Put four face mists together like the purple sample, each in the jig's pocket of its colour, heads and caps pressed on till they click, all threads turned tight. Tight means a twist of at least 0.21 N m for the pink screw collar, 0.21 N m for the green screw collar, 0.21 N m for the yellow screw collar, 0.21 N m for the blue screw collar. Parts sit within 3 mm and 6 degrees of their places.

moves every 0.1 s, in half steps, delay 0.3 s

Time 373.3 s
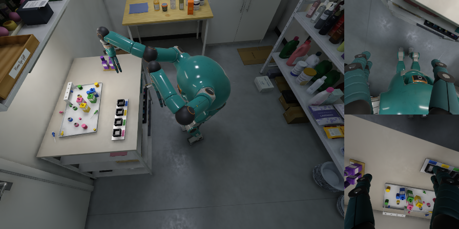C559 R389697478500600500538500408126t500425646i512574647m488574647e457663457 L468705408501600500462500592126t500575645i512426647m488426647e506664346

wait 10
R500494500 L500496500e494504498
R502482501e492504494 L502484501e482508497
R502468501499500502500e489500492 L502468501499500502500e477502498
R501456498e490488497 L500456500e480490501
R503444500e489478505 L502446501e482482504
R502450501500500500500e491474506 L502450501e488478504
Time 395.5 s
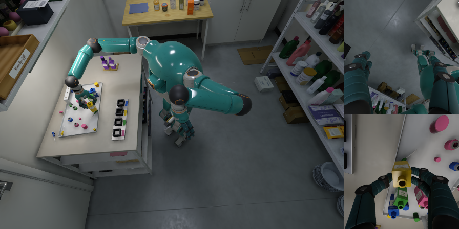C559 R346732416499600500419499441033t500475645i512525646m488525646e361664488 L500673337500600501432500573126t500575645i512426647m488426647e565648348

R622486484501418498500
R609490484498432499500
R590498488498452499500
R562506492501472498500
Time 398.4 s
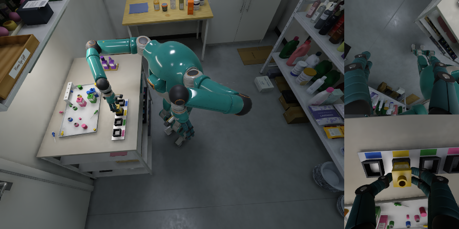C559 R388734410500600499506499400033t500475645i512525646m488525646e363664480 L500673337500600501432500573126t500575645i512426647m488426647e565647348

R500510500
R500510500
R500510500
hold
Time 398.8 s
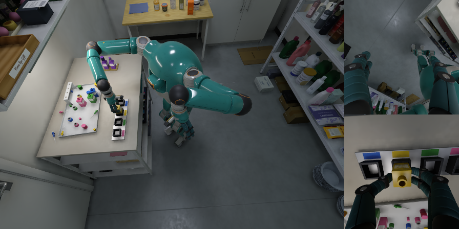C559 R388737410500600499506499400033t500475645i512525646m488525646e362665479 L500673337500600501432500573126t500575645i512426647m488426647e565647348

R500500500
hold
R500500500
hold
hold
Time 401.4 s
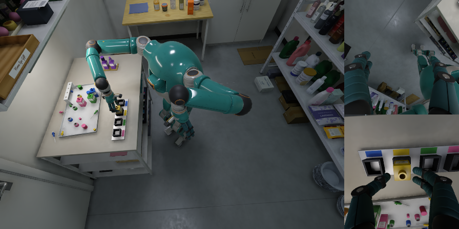C559 R383729412500600499506499400048t500467645i512531647m488532647e362662482 L500673337500600501432500573126t500575645i512426647m488426647e565647348

R377502535500502500500e497502542
R374500536499504502500e498500533
R374500536500504503500e499504522
R377504535e499510509
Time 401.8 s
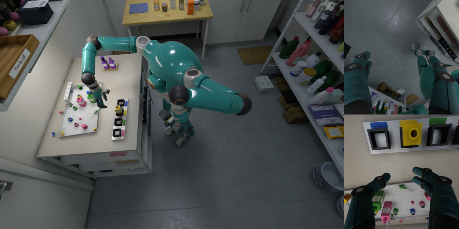C559 R358727419501600498505498400048t500467645i512531647m488532647e361662492 L500673337500600501432500573126t500575645i512426647m488426647e565647348

R375502534500502503500e498510499
R380504535500504503500
R389504532
R407506524
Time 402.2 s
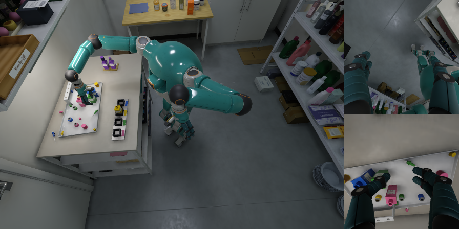C559 R334728425501600499503499400048t500467645i512531647m488532647e361664495 L500673337500600501432500573126t500575645i512426647m488426647e565647348

R436516518
R463522511
R483514503
R494504501
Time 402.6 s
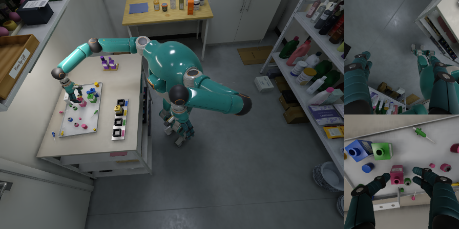C559 R314729431501600499501499400048t500467645i512531647m488532647e361668490 L500673337500600501432500573126t500575645i512426647m488426647e565647348

hold
hold
hold
R494514508502502501500
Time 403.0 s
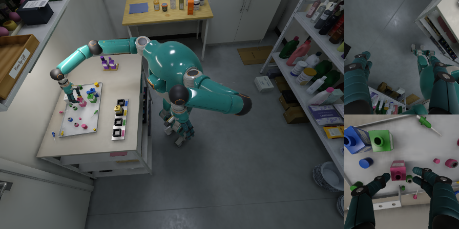C559 R312731432500600499501499400048t500467645i512531647m488532647e361669489 L500673337500600501432500573126t500575645i512426647m488426647e565647348

R490528515504502501500
R491540513
R497538505500500500500
R500524500
hold
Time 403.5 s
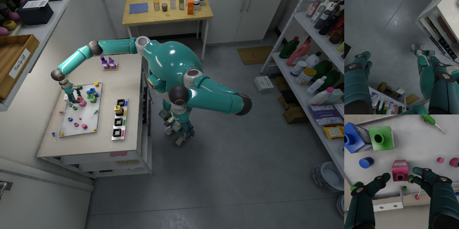C559 R311735434500600501501501400048t500467645i512531647m488532647e360672488 L500673337500600501432500573126t500575645i512426647m488426647e565647348

R501500498
hold
Rt500504500i500496500m500496500
Rt500505500i500495500m500495500
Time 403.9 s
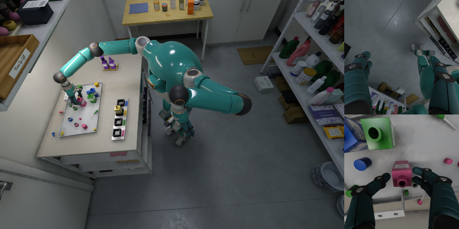C559 R311740434500600500501500400048t500467645i512531647m488532647e360673489 L500673337500600501432500573126t500575645i512426647m488426647e565647348

Rt500505500i500495500m500495500
Rt500505500i500495500m500495500
Rt500505500i500495500m500495500
Rt500505500i500495500m500495500
Rt500503499i500498499m500498499
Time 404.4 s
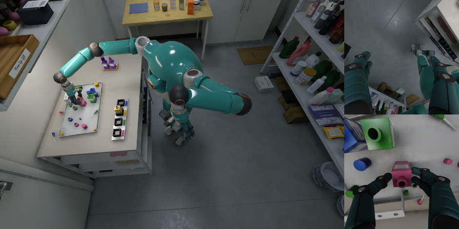C559 R311740434500600500501500400037t500472646i512526647m488527647e360673489 L500673337500600501432500573126t500575645i512426647m488426647e565647348

Rt500508497i500494498m500495498
Rt500513496i500491497m500491497
Rt500513496i500490498
Rt500513496i500489497m500490497
hold
Rm500490498
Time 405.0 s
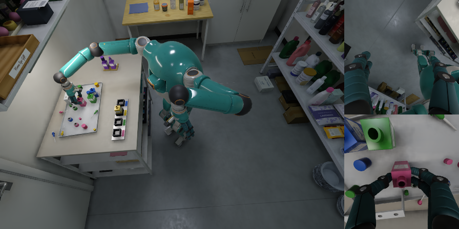C559 R311740434500600500501500400033t500475645i512525646m488525646e360673489 L500673337500600501432500573126t500575645i512426647m488426647e565647348

hold
hold
R505482496
R513464489e502474501
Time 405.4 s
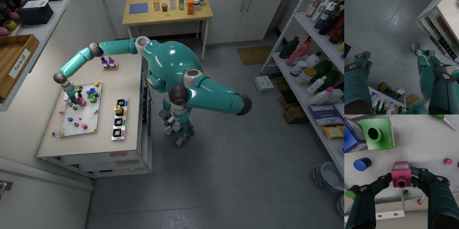C559 R311740434500600500501500400033t500475645i512524646m488525646e360673489 L500673337500600501432500573126t500575645i512426647m488426647e565647348

R531458473
R554466455
R574476437
R588486425500498500500
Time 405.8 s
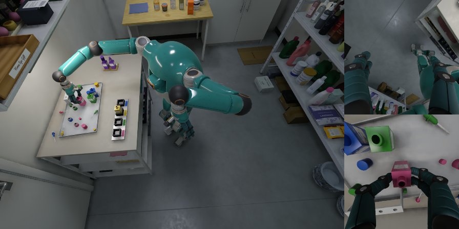C559 R314734431500600500501500400033t500475645i512524646m488525646e361669489 L500673337500600501432500573126t500575645i512426647m488426647e565648348

R596490421e505488465
R599490419500498497500e510486455
R597488419500498497500
R596490421500498500500
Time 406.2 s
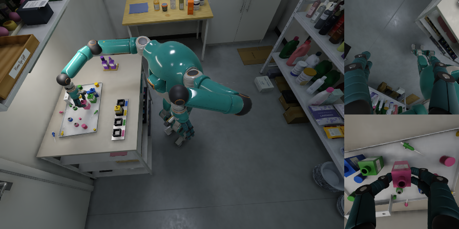C559 R332730416499600501501501400033t500475645i512524646m488525646e361666484 L500673337500600501432500573126t500575645i512426647m488426647e565648348

R597492419500498500500
R594490419500498500500e521492432
R597490419500496500500e528490426
R594490422e533496425
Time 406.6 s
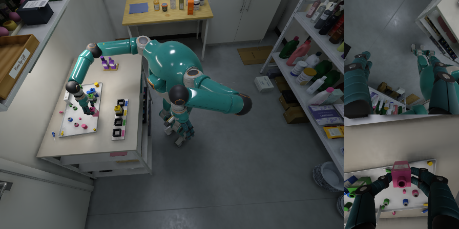C559 R356728396499600501503501400033t500475645i512524646m488525646e365665472 L500673337500600501432500573126t500575645i512426647m488426647e565647348

R594486422498498499500e542496424
R593492424e547498423
R583496431e547500430
R567504444500498500500e542504441
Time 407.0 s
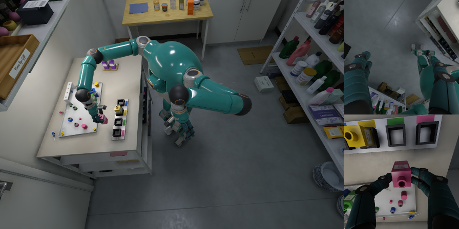C559 R374726381499600501505501400033t500475645i512524646m488525646e372664455 L500673337500600501432500573126t500575645i512426647m488426647e565647348

R545508461
R528516478
R511512491
hold
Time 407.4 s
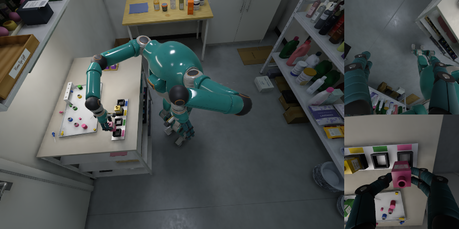C559 R389726369499600501506501400033t500475645i512524646m488525646e382664442 L500673337500600501432500573126t500575645i512426647m488426647e565648348

hold
hold
hold
R500502500
R502506501497502500500
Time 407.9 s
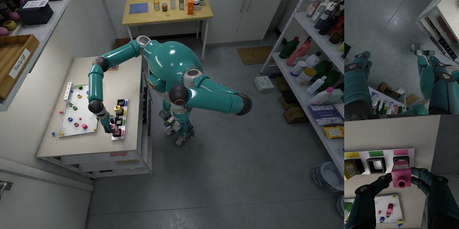C559 R391728367499600500506500400033t500475645i512524646m488525646e382665441 L500673337500600501432500573126t500575645i512426647m488426647e565647348

R503510502
R502508501
R500506500
R497504500
R499504502
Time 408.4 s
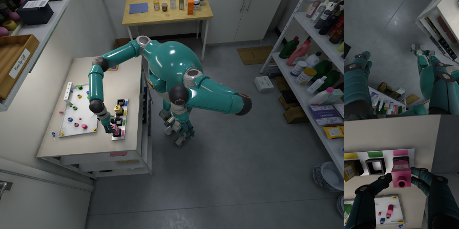C559 R391730368499600499505499400033t500475645i512524646m488525646e382666442 L500673337500600501432500573126t500575645i512426647m488426647e565647348

R500506500
R500508500
R500510500
R500510500
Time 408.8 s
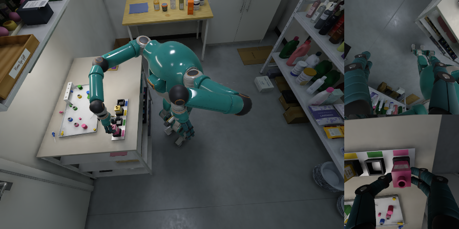C559 R391731368499600499505499400033t500475645i512524646m488525646e381667442 L500673337500600501432500573126t500575645i512426647m488426647e565647348

R500510500
R500510500
R500512500
R500512500
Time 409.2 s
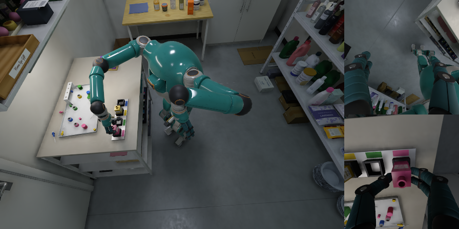C559 R391733368499600499505499400033t500475645i512524646m488525646e381668442 L500673337500600501432500573126t500575645i512426647m488426647e565647348

R500510500
R500510500
R500510500
R500510500
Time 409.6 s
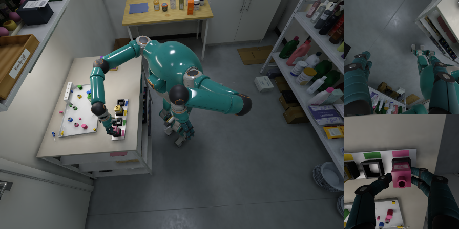C559 R391736368499600499505499400033t500475645i512524646m488525646e381670441 L500673337500600501432500573126t500575645i512426647m488426647e565647348

R500510500
hold
R500500500
hold
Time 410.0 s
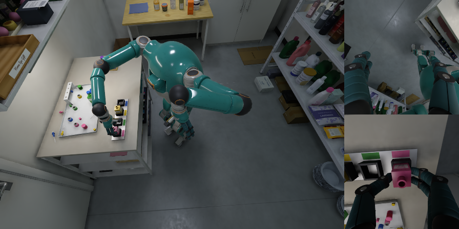C559 R391737368499600499505499400033t500475645i512524646m488525646e381671441 L500673337500600501432500573126t500575645i512426647m488426647e565647348

R500500500
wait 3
Rt500507498i500494498m500494498
Rt500501500i500499500m500499500
R500502500t500499500i500501500m500501500
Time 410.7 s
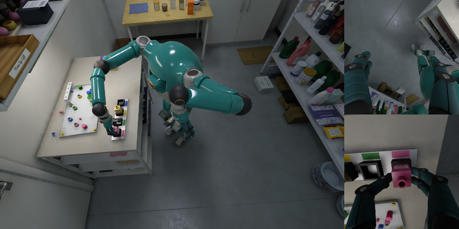C559 R391737368499600499505499400035t500474645i512525647m488525647e381671441 L500673337500600501432500573126t500575645i512426647m488426647e565647348

Rt500498500i500502500m500502500
Rt500497500i500503500m500504500
Rt500495500i500505500m500505500
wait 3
Rt500499500
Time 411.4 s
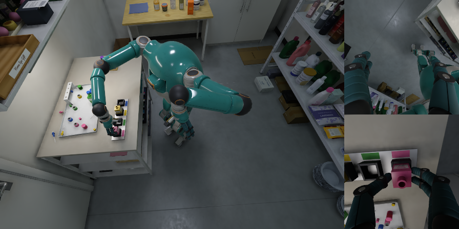C559 R391738368499600499505499400043t500470645i512529647m488530647e381671441 L500673337500600501432500573126t500575645i512426647m488426647e565647348

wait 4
R499476502i500501500m500501500
R499454504
R495440514500494500500
R489442529500486500500
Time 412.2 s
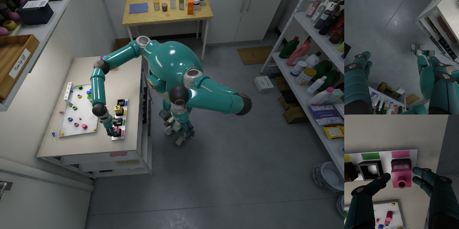C559 R391736368499600499505499400047t500468645i512531647m488531647e381670441 L500673337500600501432500573126t500575645i512426647m488426647e565648348

R480456549500478500500
R472474571502468501500
R466492593502454501500e448486588
R458502608501444498500e448490605
